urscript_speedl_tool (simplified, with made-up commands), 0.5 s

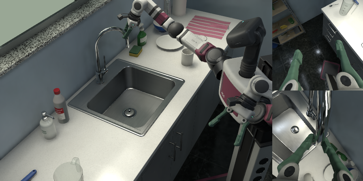R -92 960 1644, -43 90 6, -11 -12 99, 22. L 293 881 794, -54 76 -37, -65 -9 75, 100. Camera 2163, -2 64 76, 100 3 0

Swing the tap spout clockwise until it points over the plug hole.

right: speedl(in_tool([0.000, -0.132, -0.015, 0.05, 0.07, 0.35]), a=5)
right: rq_move(204)
left: speedl(in_tool([0.000, -0.001, 0.000, 0.00, 0.00, 0.00]), a=5)
left: rq_move(0)
